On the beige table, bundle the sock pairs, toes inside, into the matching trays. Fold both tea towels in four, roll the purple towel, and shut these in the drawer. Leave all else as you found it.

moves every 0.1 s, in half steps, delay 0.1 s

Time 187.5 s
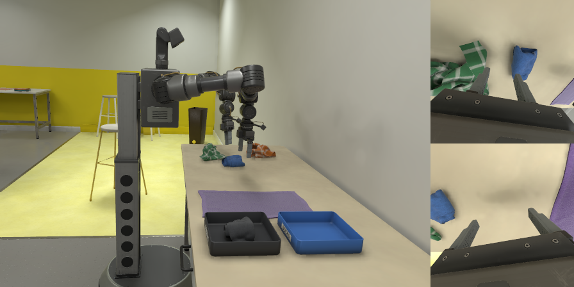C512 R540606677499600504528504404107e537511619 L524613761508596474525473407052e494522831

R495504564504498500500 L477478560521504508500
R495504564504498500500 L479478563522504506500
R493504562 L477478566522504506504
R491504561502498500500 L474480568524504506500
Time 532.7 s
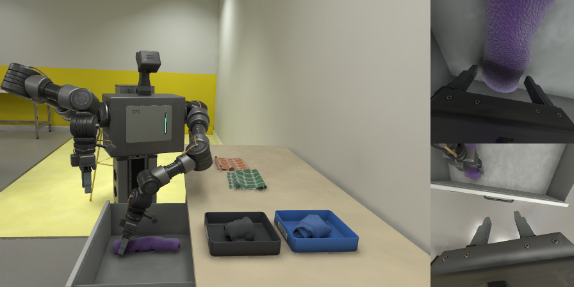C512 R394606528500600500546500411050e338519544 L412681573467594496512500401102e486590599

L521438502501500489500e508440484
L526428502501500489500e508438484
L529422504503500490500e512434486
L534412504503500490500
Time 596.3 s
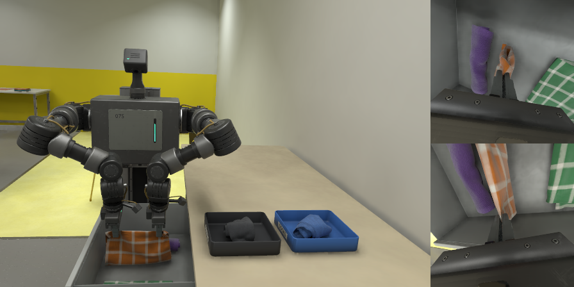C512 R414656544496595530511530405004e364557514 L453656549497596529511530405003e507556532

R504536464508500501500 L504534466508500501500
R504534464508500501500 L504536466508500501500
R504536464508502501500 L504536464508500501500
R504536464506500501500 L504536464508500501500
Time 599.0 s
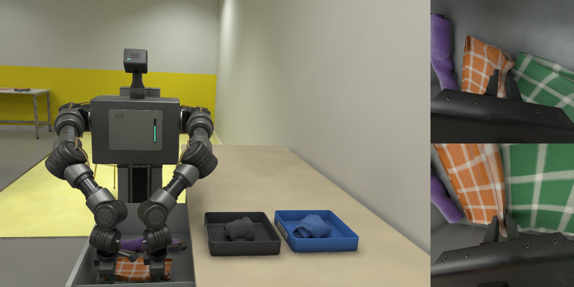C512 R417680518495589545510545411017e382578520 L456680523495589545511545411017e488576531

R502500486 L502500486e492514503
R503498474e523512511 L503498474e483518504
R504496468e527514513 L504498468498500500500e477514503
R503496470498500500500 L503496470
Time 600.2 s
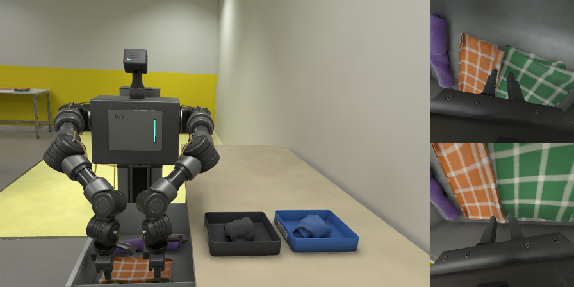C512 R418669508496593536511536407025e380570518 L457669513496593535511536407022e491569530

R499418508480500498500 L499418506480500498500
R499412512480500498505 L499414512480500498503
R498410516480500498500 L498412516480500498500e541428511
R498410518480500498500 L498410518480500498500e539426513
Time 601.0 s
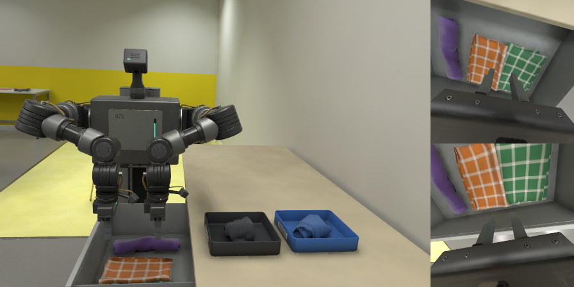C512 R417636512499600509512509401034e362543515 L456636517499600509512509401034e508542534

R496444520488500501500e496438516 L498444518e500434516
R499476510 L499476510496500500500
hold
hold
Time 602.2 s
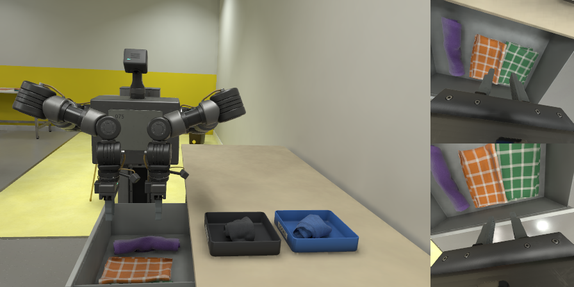C512 R417624516500600500512500401034e361531518 L456624521500600500512500401034e510530538

hold
R469502504501500490497 L514492504500500500503
R439502509502500482500 L530484505500500500504
R420504513503500476500 L539478509
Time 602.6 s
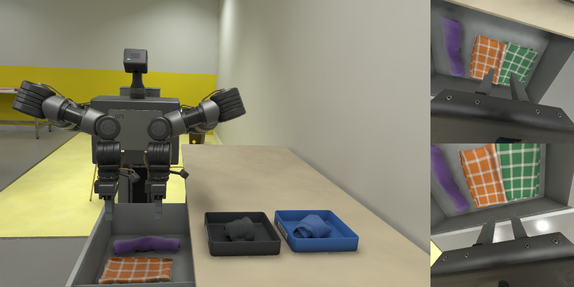C512 R416624516501600500512500401034e358531518 L457624521500600500512500401034e510530538

R422506515503500476493 L537476508500500500505
R430510514503500476500 L539478509
R436512515503500476496 L541478507
R444512514503500478500 L541478507
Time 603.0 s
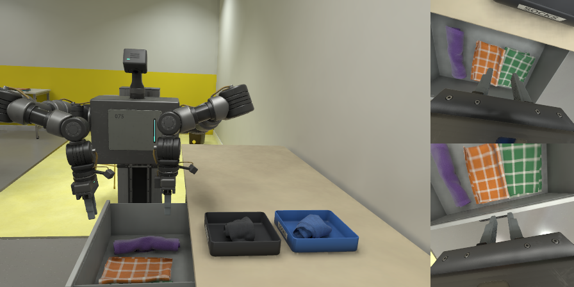C512 R401626519517599502512500401024e332536519 L464619522500600500512500401040e518527542

R446514516503500476495 L540478507500502498504
R450518516505500474500 L539478509
R452524517505500472485e391550554 L541478507e533480526
R456532515503500470500e394556560 L541478509
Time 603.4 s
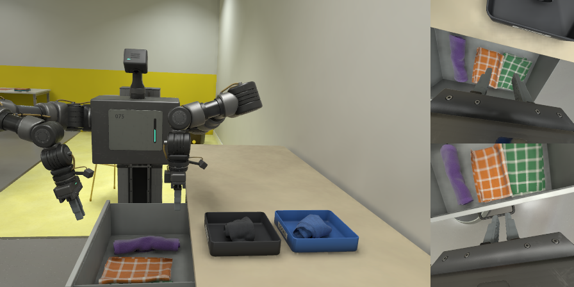C512 R390628522533594504512500401015e309544526 L472615524500600500511500401044e525524546

R460538517504500468500e406560566 L541478507500500500504
R462544518504500468500 L539478509
R468548516504500468500 L540478507
R478550516503500470500 L539480509e527478531
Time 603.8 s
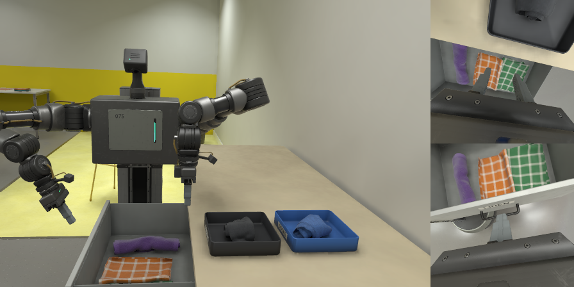C512 R382635525551586506512500401000e290555538 L480611525500600500511500401048e532521552

R486550513503500470500 L541478507502500500504e522468535
R497550512504500468500 L541478507e522470535
R505552513504502468500 L541478507
R511552511504502468500 L541478507
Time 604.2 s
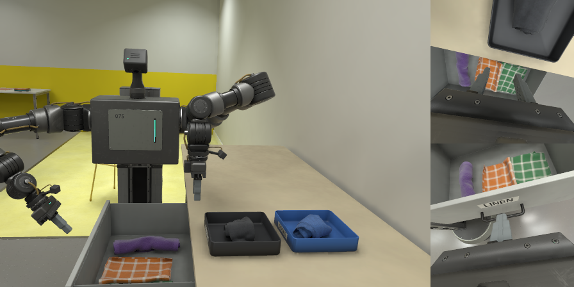C512 R379645528568573509512500401000e281566547 L488607527500600500511500401052e537516558

R513552510503500470500 L541478507500500500504
R515548508503500470500 L540478507
R519544508503500472500 L539480509
R523538509500500480500 L539478509
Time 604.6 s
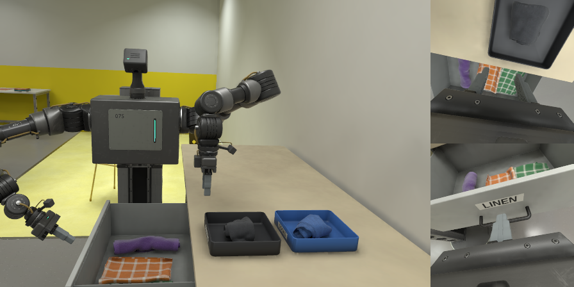C512 R381655529581557510512501401000e281577551 L496602528500600500511500401056e543515564

R532534506 L540478507500500500504
R542528505 L541478507e516480536
R548522506 L540480507e508472535
R534512504 L526486505
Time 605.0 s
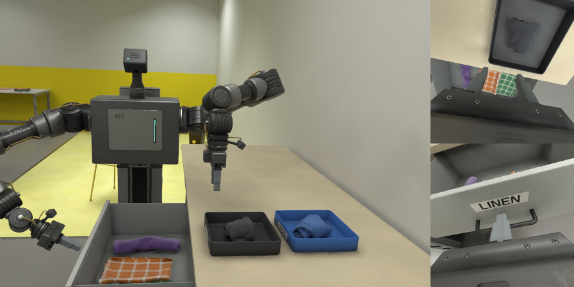C512 R387662531586550511512500401000e285585549 L503598530499600500511500401060e547513571

R514504502
hold
hold
hold
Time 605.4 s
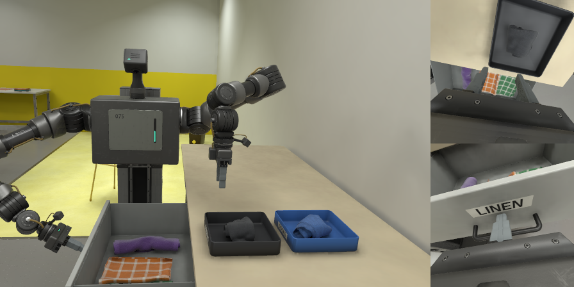C512 R391664531586550510512500401000e288588547 L507596530500600500511500401060e548511574

hold
R500500500
R500500498 L500500498
hold
R500500498
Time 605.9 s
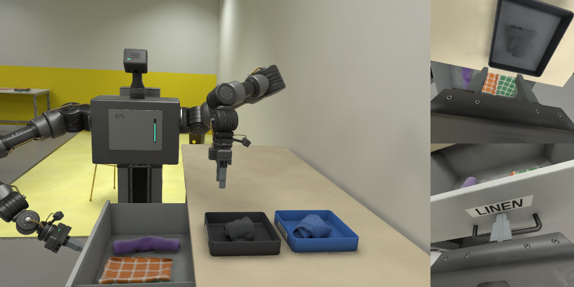C512 R391664531586550510512500401000e288588547 L507596530500600500511500401060e548511574

hold
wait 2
R508502501
R514504502
R522504503
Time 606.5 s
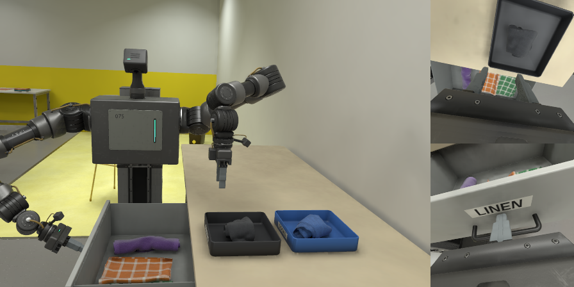C512 R392664531586550510512500401000e288588547 L507596530500600500511500401060e548511573

R526502503
R532502504
R546502505 L502502500
R556502506e533514476
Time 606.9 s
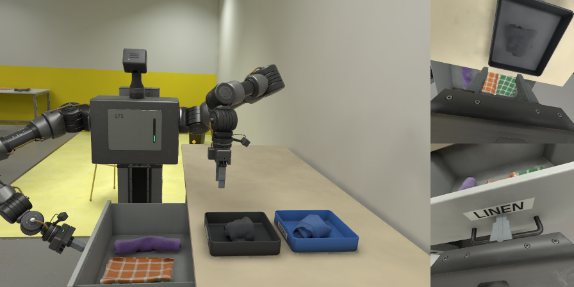C512 R396665531586550510512500401000e290589546 L506596530500600500511500401060e548511573

R560502507 L506502501500500500500
R564500507
R566500508 L502500500
R569500510
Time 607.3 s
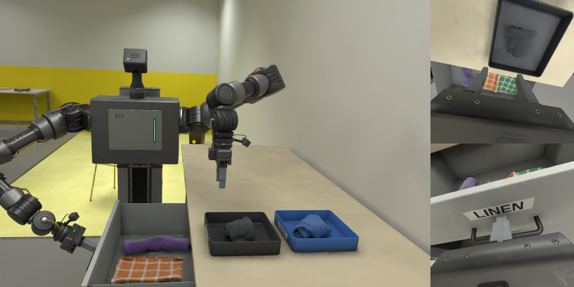C512 R405665532586550510512500401000e295592542 L507596530500600500511500401060e548511573

R573500510 L502502498
R577500511
R583500510
R587500510
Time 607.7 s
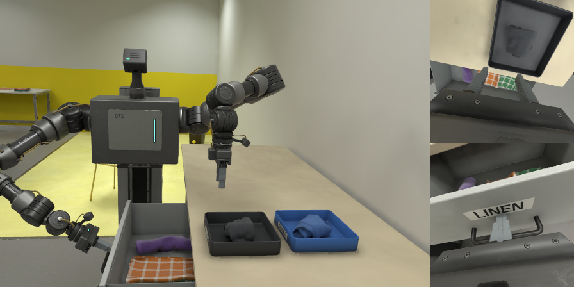C512 R417665534586550510512500401000e303596538 L507597530500600500511500401060e548511573

R589500510e572524470
R591500513e576522471
R593500513
R595500513
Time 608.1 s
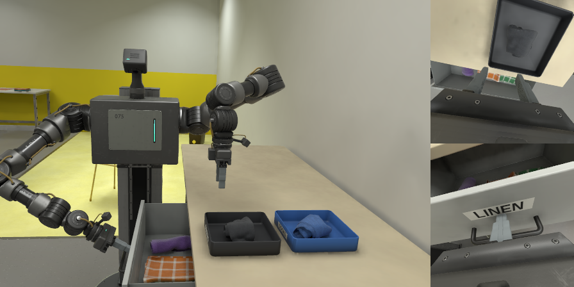C512 R432665536586550510512500401000e315600533 L507597530500600500511500401060e548511573

R595500513
R591500513
R589500512
R585500512
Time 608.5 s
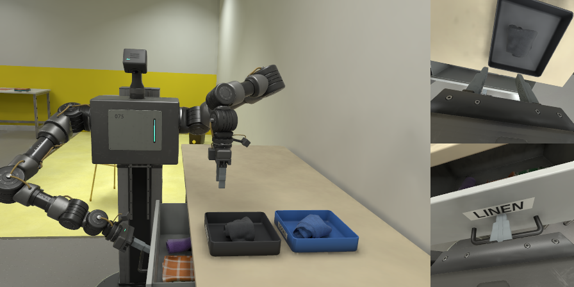C512 R449665537586550510512500401000e329604529 L507597530500600500511500401060e548511573

R583500512
R577500511
R573500511
R565500510
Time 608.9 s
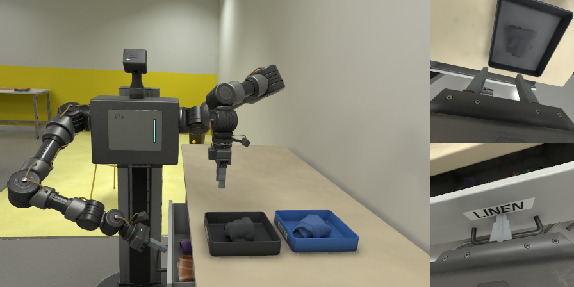C512 R462665539586550510512500401000e343607528 L507597530500600500511500401060e548511573

R563500509
R559500509
R555500508
R549500508
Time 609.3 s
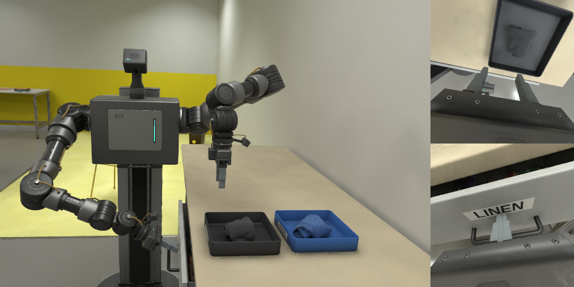C512 R472665540586550510512500401000e352609528 L507597530500600500511500401060e548511573

R545500507
R541500507
R538500506
R534500506
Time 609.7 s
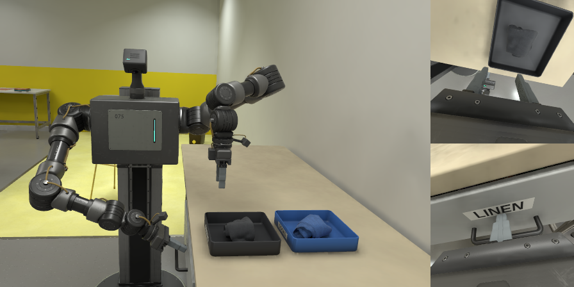C512 R479665541586550510512500401000e359609529 L507597530500600500511500401060e548511573

R532500506
R528500505
R523500507
R515500506
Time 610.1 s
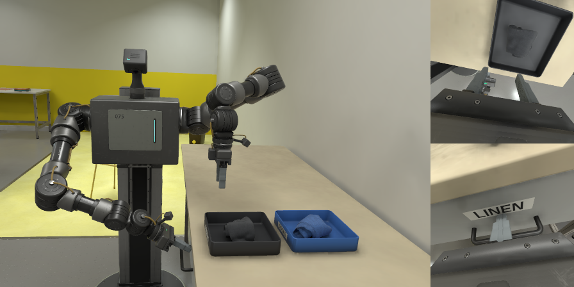C512 R483665541586550510512500401000e364610530 L507597530500600500511500401060e548511573

hold
hold
hold
R520500504
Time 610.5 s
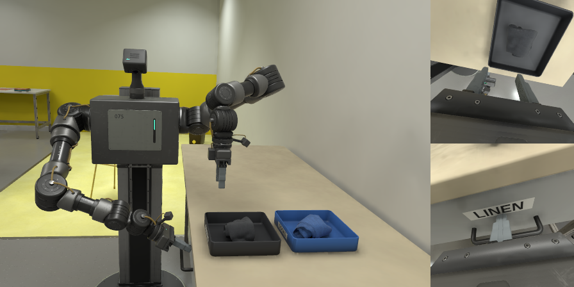C512 R483665541586551510512500401000e364610530 L506597530500600500511500401060e548511573

R524500505
hold
hold
hold
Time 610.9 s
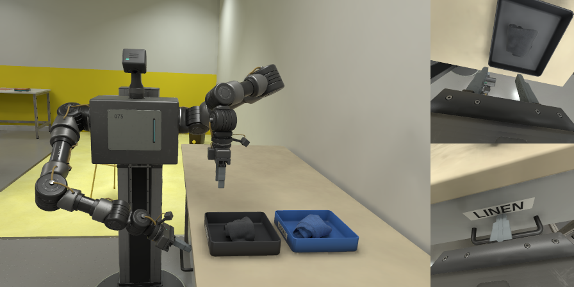C512 R483665541586551510512500401000e364609530 L506596530500600500511500401060e548511573

R504498504e500496498
R484494502e481494494
R464490500e461490489
R444488493500500500513
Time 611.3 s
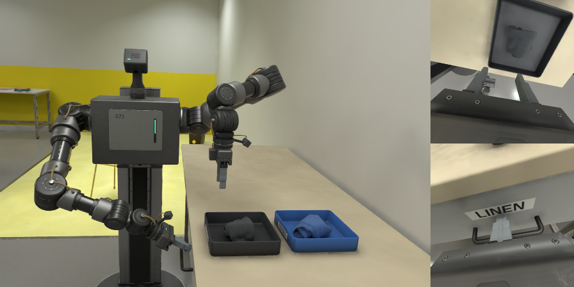C512 R482664542586550510512500401000e363609529 L507597530500600500511500401060e548511574

R435480490499500506500
R429474488498500514523 L496498498
R429466488498500520500
R429460488499500522513
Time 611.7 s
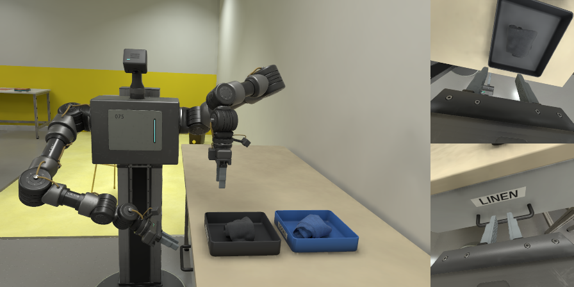C512 R469660540583555510512500401023e353604525 L507597530500600500511500401060e548511574

R429452488499500522500 L500500502
R429448488497500522508 L500500502
R431450488497500526500
R433452486497500530508
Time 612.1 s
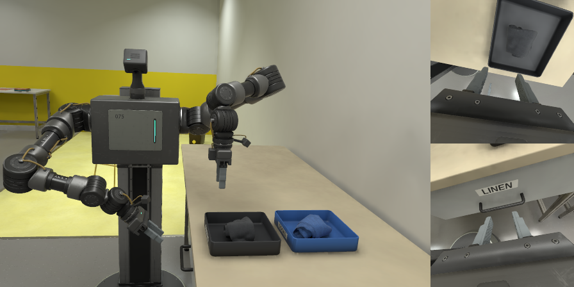C512 R455651537574566508511500401043e345590520 L507597530500600500511500401060e548511573

R435450484496500532500
R437450485496498532508e505388478
R437448485498498534500
R437448485498500534507
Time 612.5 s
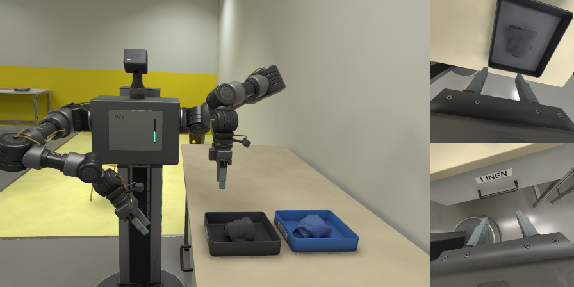C512 R443641534559580507512500401059e343572515 L507597530500600500511500401060e548511573

R437446485496500534500
R440444483496500534508
R440440481496500534500
R442440481498500534508
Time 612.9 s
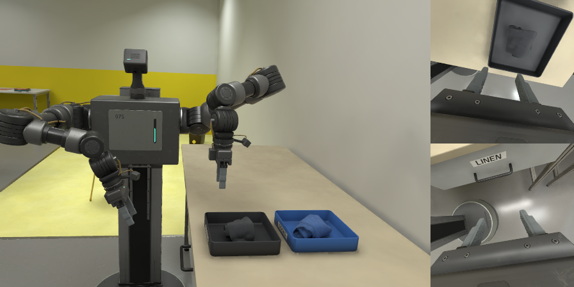C512 R431631531541591505512500401074e345551514 L507597530500600500511500401060e548511573

R444438481496500532500
R444436481496500532508
R446434482496500532500
R450436482498500532500
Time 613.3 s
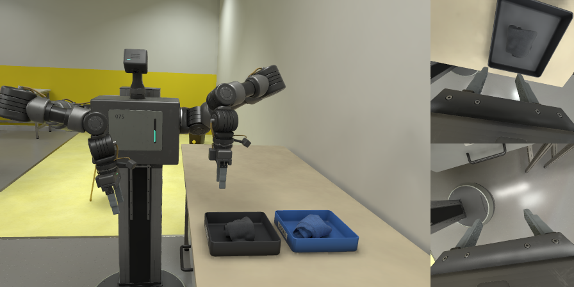C512 R420619527521598502512500401090e347534517 L507597530500600500511500401060e548511573

R469456488499500522500
hold
hold
hold
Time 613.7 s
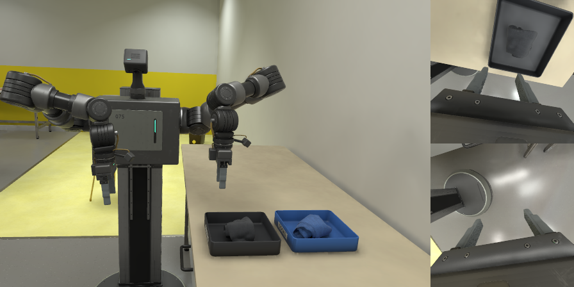C512 R415612526509600501512500401090e350524520 L507597530500600500511500401060e548511573

R498500500
hold
hold
hold
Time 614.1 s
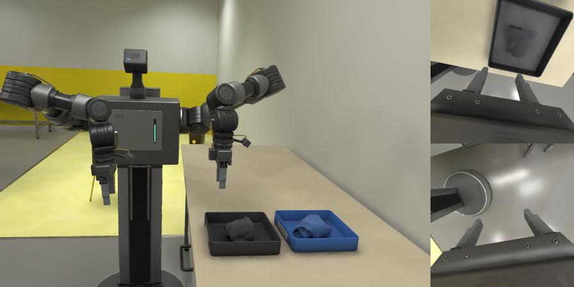C512 R414612525509600502512501401090e350524520 L507597530500600500511500401060e548511573

hold
hold
hold
hold
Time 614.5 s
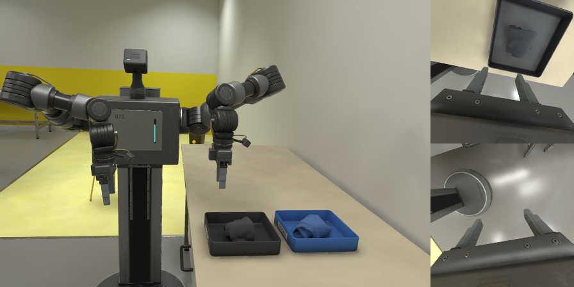C512 R414612525509600502512501401090e350524520 L507597530500600500511500401060e548511573

done
